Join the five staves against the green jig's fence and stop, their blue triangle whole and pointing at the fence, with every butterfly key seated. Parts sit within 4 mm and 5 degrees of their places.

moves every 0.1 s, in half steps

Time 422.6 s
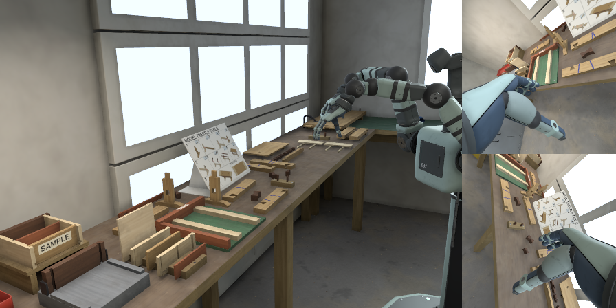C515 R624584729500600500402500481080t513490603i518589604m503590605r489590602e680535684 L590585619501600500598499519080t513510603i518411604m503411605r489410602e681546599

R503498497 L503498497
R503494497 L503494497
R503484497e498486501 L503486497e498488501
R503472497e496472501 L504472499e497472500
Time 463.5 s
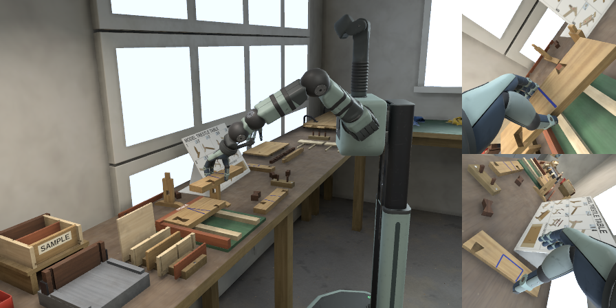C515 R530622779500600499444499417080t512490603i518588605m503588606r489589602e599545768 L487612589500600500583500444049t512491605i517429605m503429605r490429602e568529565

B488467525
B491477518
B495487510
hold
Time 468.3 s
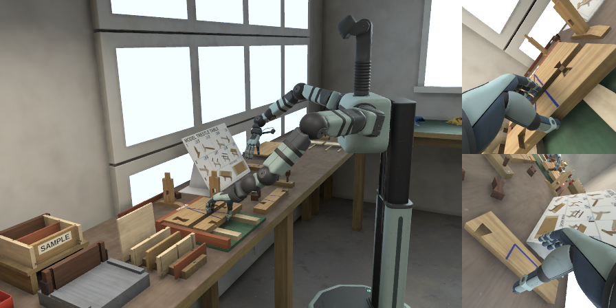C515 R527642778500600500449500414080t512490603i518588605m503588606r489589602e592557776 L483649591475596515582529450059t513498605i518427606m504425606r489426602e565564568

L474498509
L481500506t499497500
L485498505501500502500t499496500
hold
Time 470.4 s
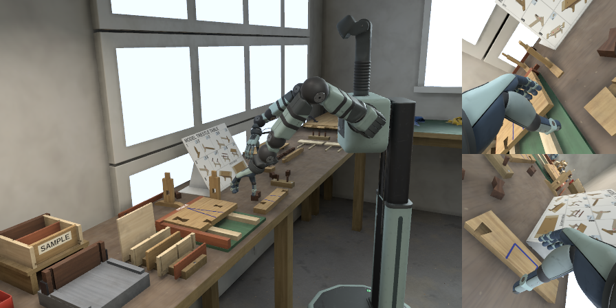C515 R527643779500600500449500414080t512490603i518588605m503588606r489589602e592557776 L511638619497600502587504450064t513499604i518422606m504422606r489422602e569535579

L577500574
L575498572499498496500
L574500574
L573508572499498498500e483494563
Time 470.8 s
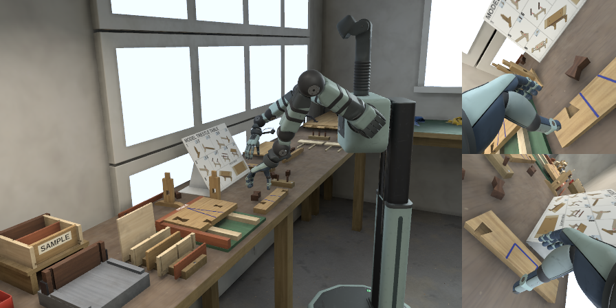C515 R527643779500600500449500414080t512490603i518588605m503588606r489589602e592557776 L527638635499600501587501451064t513499604i518422606m504422606r489422602e567530589

L570516566499498498500
L556520552
L541522536
L523514517
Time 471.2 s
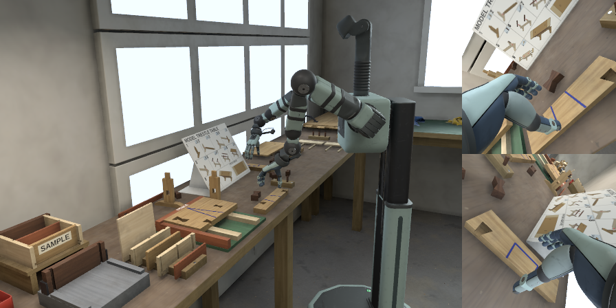C515 R527643779500600500449500414080t512490603i518588605m503588606r489589602e592557776 L539642647500600500588500452064t513499604i518422606m504422606r489422602e563531602

L510504505
hold
hold
hold
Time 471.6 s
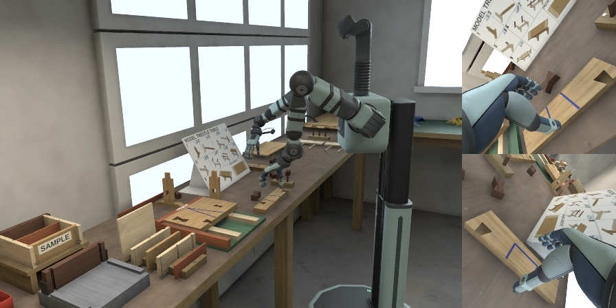C515 R527643779500600500449500414080t512490603i518588605m503588606r489589602e592557776 L540643648500600500588500452064t513499604i518422606m504422606r489422602e563532603

hold
L500500497
L499500496
hold
hold
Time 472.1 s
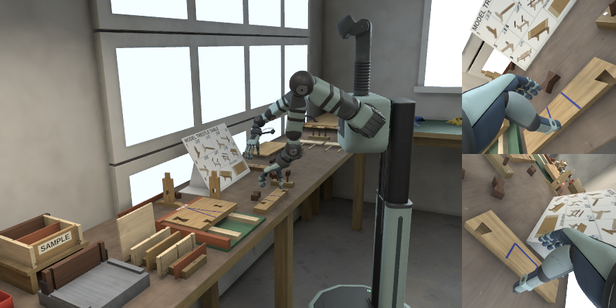C515 R527643779500600500449500414080t512490603i518588605m503588606r489589602e592557776 L539643648500600500588500452064t513499604i518422606m504422606r489422602e563532603

hold
R502518499 L503520500
R499538498 L503542500
R497550500 L500558500
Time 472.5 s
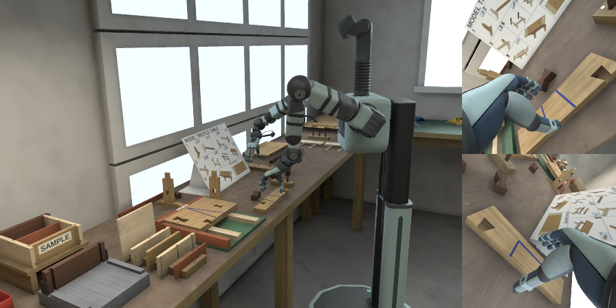C515 R526648779500600500449500414080t512490603i518588605m503588606r489589602e590560776 L539649648500600500588500452064t513499604i518422606m504422606r489422602e560536604

R496552498t500501501i500496501m500499500r500498500 L500558500t500497500i500501500m500501500r500502500
R499546498t500504501i500493501m500496500r500495500 L502550499t500494500i500504500m500505500r500505500
R503534497t500505501i500493501 L503538497500500500500r500505500
R505518496t500505501i500499500m500496500r500495500 L503522497t500495500i500504500m500505500r500505500
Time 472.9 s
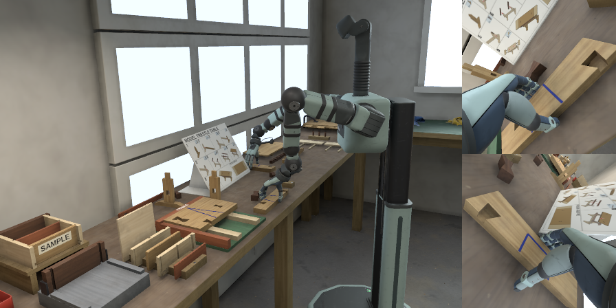C515 R526658779501600500449500414077t512494604i518583605m503585606r489585602e588569775 L539659648500600500588500452055t513494604i518426606m504426606r489427602e556546605

Rm500496499r500495500 Lt500495500i500504500m500505500r500505500
Ri500502500m500496500r500495500 Lt499500500i500504500m500505500r500505500
Rm500495500r500495500 Li500504500m500500499r501500500
Rm500495500r500501500 Li500504500m500499500r500499500
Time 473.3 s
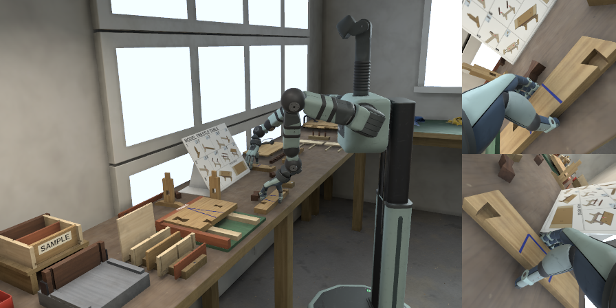C515 R526658779500600500449500414073t513497605i518585605m503580605r489579602e588570775 L539659648500600500588500452053t512495604i518429606m504429605r490429602e555547606

Rt500502499m500495500r500502500 Lt500498500i500499500m500501500r500501500
Rm501500500 Lt501486500i500506500m500505500
Rt500503499m500501500 Lt502474497i499513499m500509499r500503500
Rt500505500 Lt503467493i499518497m500510498r500505500
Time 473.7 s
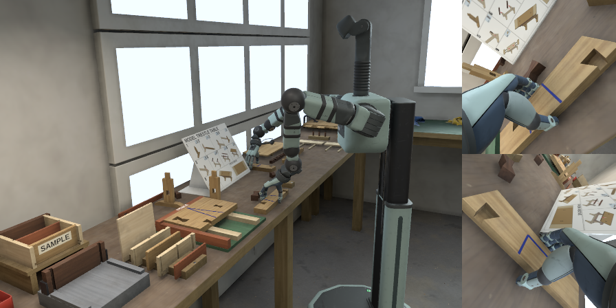C515 R526658779500600500449500414069t513500604i518585605m503579605r489582602e588570775 L539659648500600500588500452050t513492605i517430606m503430605r489429602e555547606

Rt500506500 Lm500510498
Rt500506500 Lt502468493i500519497m500511498
Rt500505500 Lr500505499
Rt500505500
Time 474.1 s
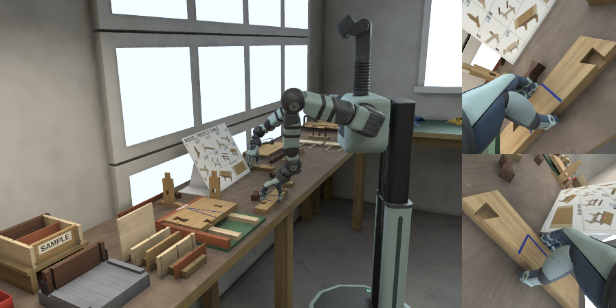C515 R526658779500600500449500414063t513506604i518585605m503579605r489582602e588570775 L539659648500600500588500452049t513492605i517430605m503430605r489430602e555547606

Rt500505500 Lt501468492
Rt500505500
Rt500504500
Rt500504500
hold
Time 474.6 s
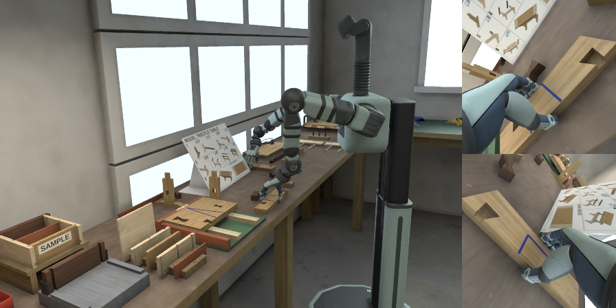C515 R526658779500600500449500414057t513512604i518585605m503579605r489582602e588570775 L539659648500600500588500452049t513492605i517430605m503430605r489430602e555547606

Rt500501500i500498501m500499500r500499500
R503496497t500511499i499492502m500496500r500498500
Rt501522495i499485502m500492499r500496500
Rt502529492i499482501m500490499r500495500
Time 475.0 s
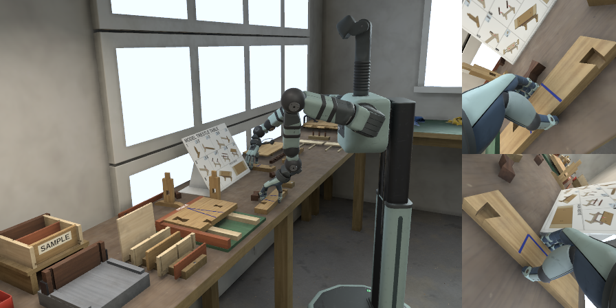C515 R526658779500600500449500414050t513515604i517579607m503578605r489579602e588570775 L539659648500600500588500452049t513492605i517430605m503430605r489430602e555547606

Ri500486501m500489499r500495500
Rt502529491i500485500m501487499r500495500 Lt500468493r501505500
hold
Rr500495500
R503486497m500487499 L502488499
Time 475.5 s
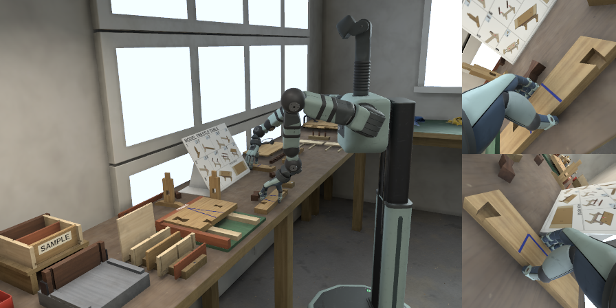C515 R526658779500600500449500414049t513516604i517578606m503578605r489578602e588570775 L539659648500600500588500452049t513492605i517430605m503430605r490430602e555547606

R503464497 L503466497
R500436497 L502440496
R502414496 L498420489
R505400493500498500500 L491416471
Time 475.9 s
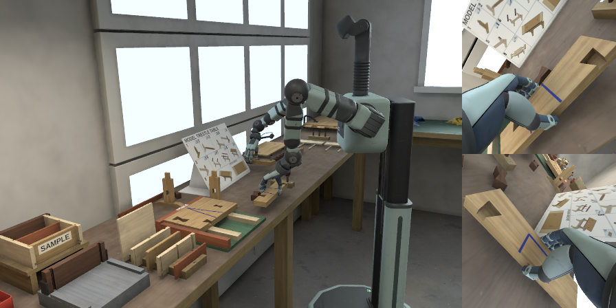C515 R525647779500600500449500414049t514515605i517577606m503577605r489577602e590560775 L539649648500600500588500452049t513492605i518430605m503430605r490430602e560536603

R505390493 L477426443e544448425
R502384493500498500500 L465448419
R502384490 L458474405500502500500
R503386492500498500500 L455492399t499468492m501511498
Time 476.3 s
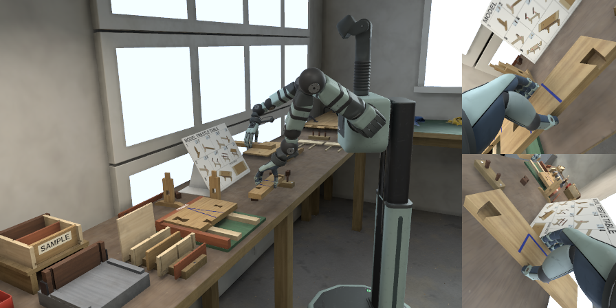C515 R526623778500600500450500413049t514515605i517577606m503577605r489577602e595545774 L532638633500600500588500452049t513492605i518430605m503430605r490430602e569529585

R503386495 L455500399500502500500
R505386493500498500500 L456500400
R508388488500496500500 L456498400
R515406466500488500500 L455498399498502501500
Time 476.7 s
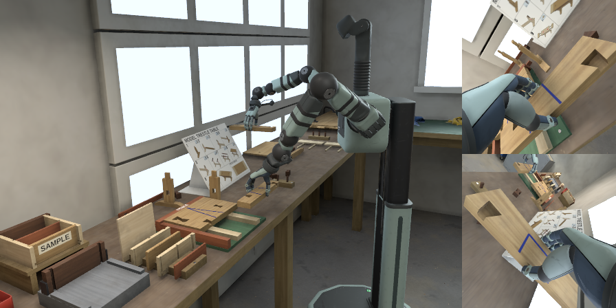C515 R527600777500600500452500412049t514515605i517577606m503577605r489577602e601533771 L522638612500600500587500451049t511492604i518431605m504430605r490430602e576532571

R524448432500474500500 L455500399
R525490407500460500500 L456500400t502468493
R518522398500452500500t500529490r501495500 L456500403500500500500
R508542398500448500500e459504474 L461498412500502500500
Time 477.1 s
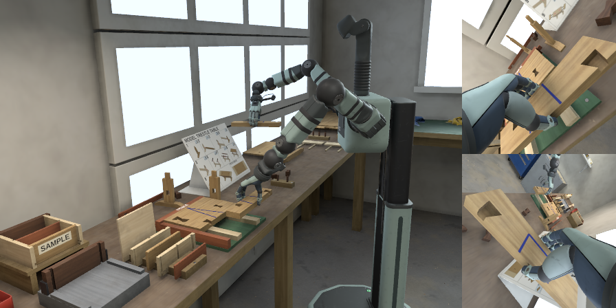C515 R531595760500600501476501403049t514515605i517577606m503577605r489577602e600526766 L512638590500600500586500450049t511492604i518431605m504430605r490430602e578537564

R505554401498448501500e448514471 L468498430
R506554403498448501500e442514463 L479496454
R507552404500450500500 L494496481
R510552404498450501500 L502496496t503468493
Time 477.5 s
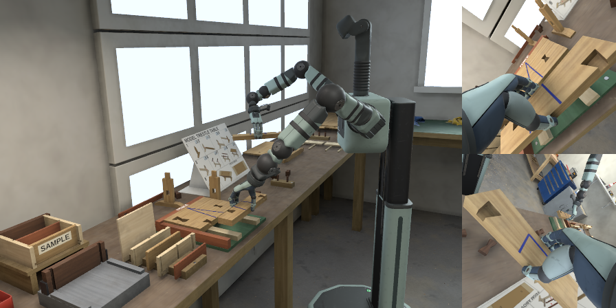C515 R531607739500600501515501401049t513515604i517577606m503577605r489577602e589528758 L507638579500600500586500449049t511492604i518431605m504430605r490430602e578540562

R514554403498452501500
R516552405500454500500
R514552403500452500500
R516554405498452501500
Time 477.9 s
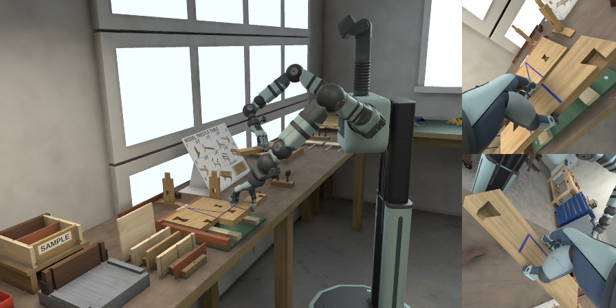C515 R534619718500600501548501413049t513515604i517577606m503577605r489577602e577531744 L507638579500600500586500449049t512492605i518431605m504430605r490430602e578540562

R516552405498454501500
R515550408500454500500
R515552408500454500500
R515546416498458501500
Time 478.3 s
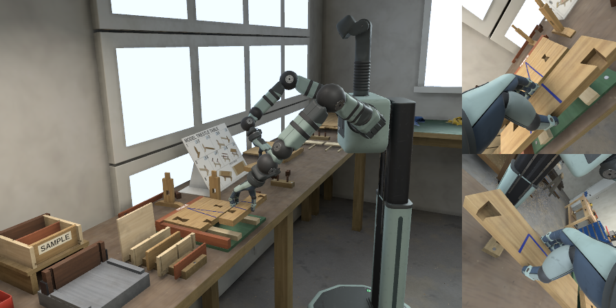C515 R536631697500600501576500435049t513515604i517577606m503577605r489577602e568539726 L507639579500600500586500449049t512492605i518431605m504430605r490430602e578540562

R512536434498468501500
R510522457498478501500
R506508482
hold
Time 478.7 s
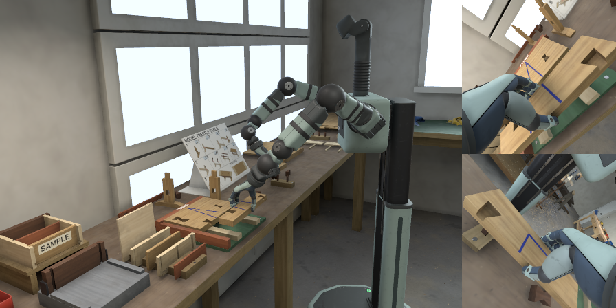C515 R538637687500600500586500449049t513515604i517577606m503577605r489577602e565544717 L507639579500600500586500449049t512492605i518431605m504430605r490430602e578540562

R504498505
hold
Rt499529491i501487500
hold
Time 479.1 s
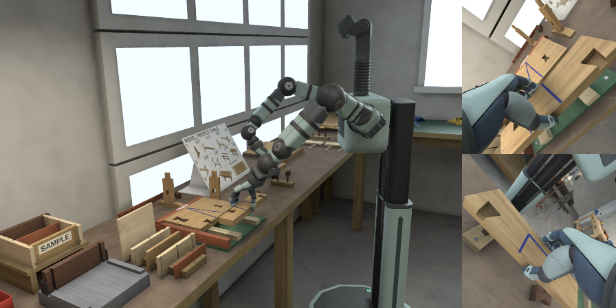C515 R538637687500600500586500449049t513515604i517577606m503577605r490577602e565544717 L507639579500600500586500449049t512492605i518431605m504430605r490430602e578540562

hold
R502496506 L504496505
L505496506
hold
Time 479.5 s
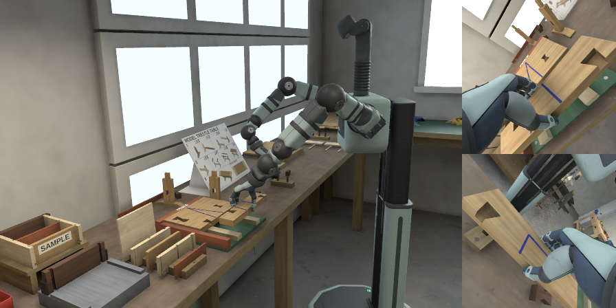C515 R538637687500600500586500449049t512515604i518577606m503577605r490578602e565544717 L508639580500600500586500449049t512492605i518431605m504430605r490430602e578540562

hold
hold
Rt502529491r500495501 L487508509
L470520518
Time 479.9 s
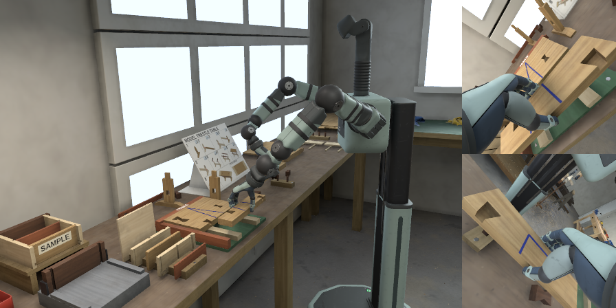C515 R538637687499600500586501449049t512515604i518577606m503577605r490578602e565544717 L505640581500600500586500449049t513492605i518431605m504430605r490430602e577541563

L456532525500502500500
L451540529
Rr500496500 L466544522
L485540507
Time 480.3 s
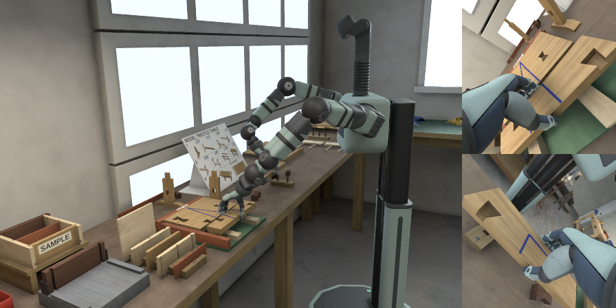C515 R537637687500600500586500449049t512515604i518577606m503577605r489578602e565544717 L497650585501600500586499448049t513492605i518431605m504430605r490430602e568550568

L495526494
L497512490t502475496i500513499m500508499r500504500
L499504493t500491500i500505500m500503500r500501500
Lt499500500i500499500m500499500r500499500
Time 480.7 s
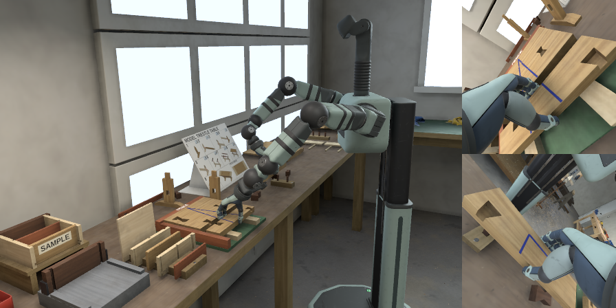C515 R538637687499600500586501449049t512515604i518577606m503577605r489578602e565544717 L495652584500600500586500448051t513493605i518430606m504430606r490430602e566554569

Lt499501500
Li500499500m500499500r500499500
Lt499500500i500499500m500498500r500498500
Lt500502500i500497500m500496500r500497500
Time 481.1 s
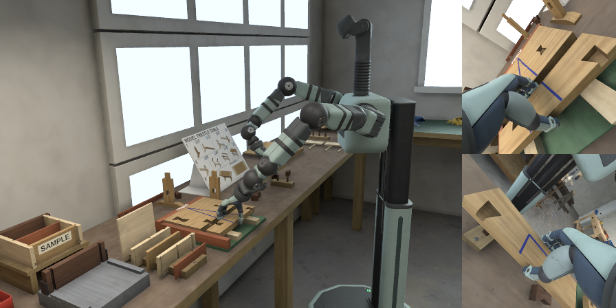C515 R538637687500600500586500449049t512515604i518577606m503577605r489578602e565544717 L495653583500600500586500448054t513495605i518428606m504429606r490428602e566555569

Lt500503500i500496500m500495500r500496500
L504496502501500502500m499495500r500498500
L507490502509500513500i499500500m499495500r500501500
L510482502515500527500i500502500r500501500
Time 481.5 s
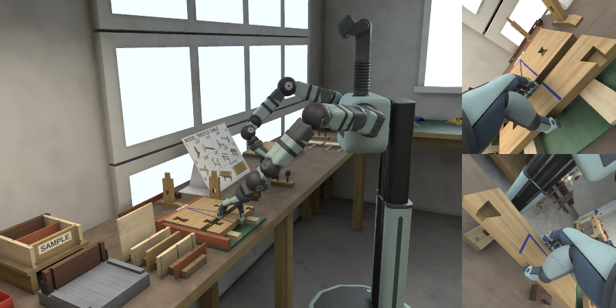C515 R538637687500600500586500449049t512515604i518577606m503577605r489578602e565544717 L496652583493600504585508449060t513497605i518425606m503424606r490426602e568555567

Rt503529491 L513482502520500533500i500502500e536524450
L511484504519500531500m500501500e533532456
R504498502 L498490507513500521500t500499500m500503500
L481496511m500504500
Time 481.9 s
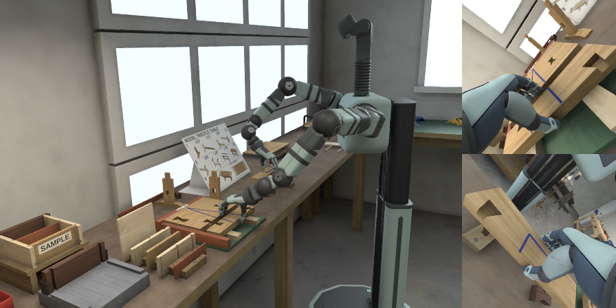C515 R538637687499600500586501449049t514515604i518577606m503577605r489578602e565544717 L495650584475596515582529451060t513498605i518427606m503425606r490426602e574560558

L474498512t500498500
L474498512t499496500
L482496510
L488496508t500496500
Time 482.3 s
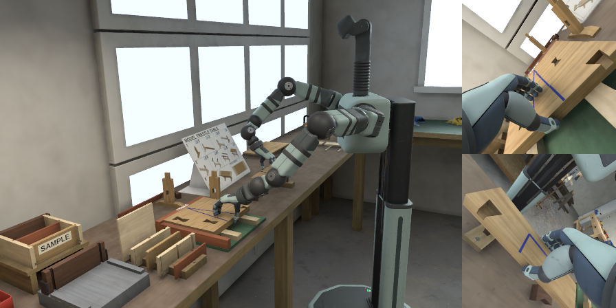C515 R538637688500600500586500449049t514515604i518577606m503577605r489577602e565544717 L490650586475596515582529451058t512498604i518427606m503427606r490426602e571562561

Lt500496500
hold
Lt500494500
Lt500493500
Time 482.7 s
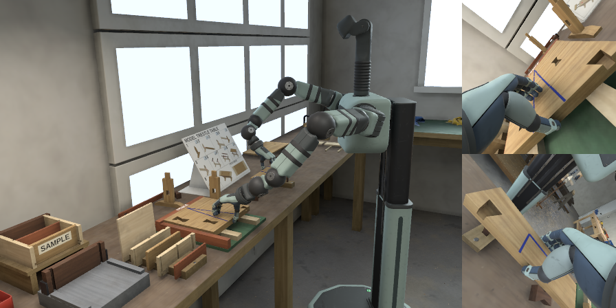C515 R538637687499600500586500449049t514515604i518577606m503577605r489577602e565544717 L490650586475596515582529451059t513499604i518427606m503427606r490426602e571562562

L503496503
L514490498499500498500t500492501
L525480495497500497500t500492501
L522466495492500488500t500494500
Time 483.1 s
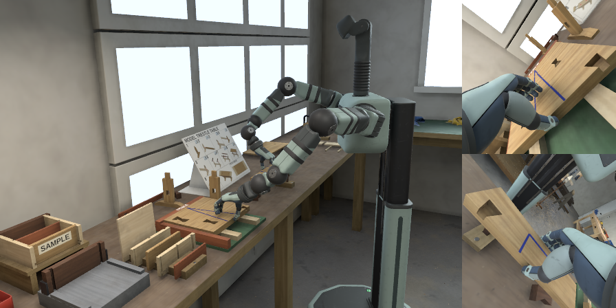C515 R538637687500600500586500449049t514515604i518577606m503577605r489577602e565544717 L493647585477596514583526450052t513492605i518427606m503427606r490426602e572559560

L515456495489500481500t500499500
L506448498485500476500t500503500
Rt500529491 L503448497483500475500t500504500
L502456499486500478500
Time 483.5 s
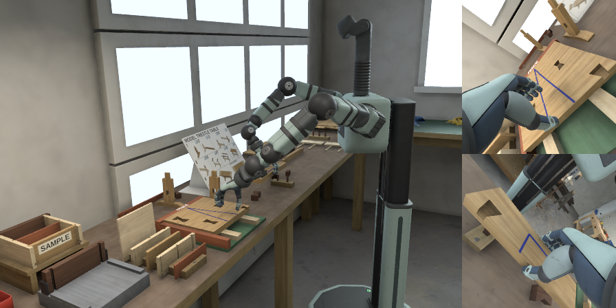C515 R538637688499600500586500449049t513515604i518577606m503577605r489578602e565544717 L494637584494600504585507448054t512494605i518427606m503427606r490426602e572547565

L503468500490500485500
L503484500495500491500
L503492500
hold
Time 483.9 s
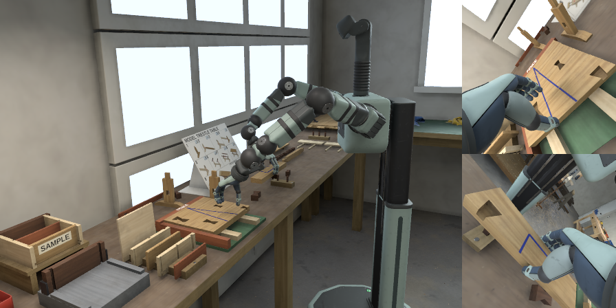C515 R538637687499600500586500449049t513515604i518577606m503577605r489578602e565544717 L494634584500600500586500448055t512494605i518427606m503427606r490426602e571543568

hold
L503498503
B501504500
B502510500
B503518500
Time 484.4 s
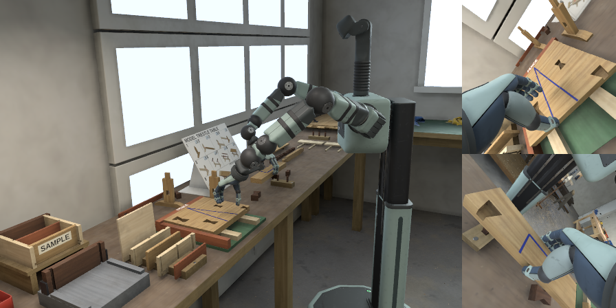C515 R537637686499600500586500449049t513515604i518577606m503577605r489578602e565544715 L494634583500600500586500448055t512494605i518427606m503427606r490426602e571543566

B504525500
B505532500
B506538500
B507544499
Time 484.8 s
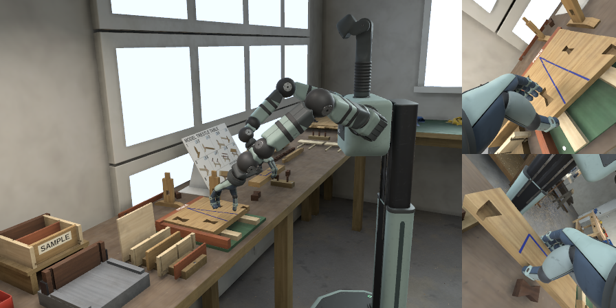C515 R534637673499600500586500449049t513515604i518577606m503577605r489578602e562544703 L490634569500600500586500448055t512494605i518427606m503427606r490426602e568543554

B508549499
B509553500
B510557500
B510559500
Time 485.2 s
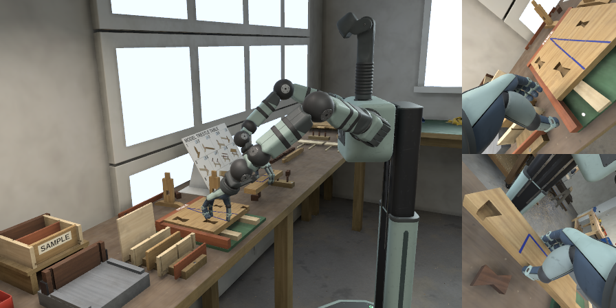C515 R528637651499600500586500448049t513515604i518577606m503577605r489578602e556544680 L484634547500600500585500448055t512494605i518427606m503427606r490426602e562543532

B510561500
B510562500
B510563499
B510561499
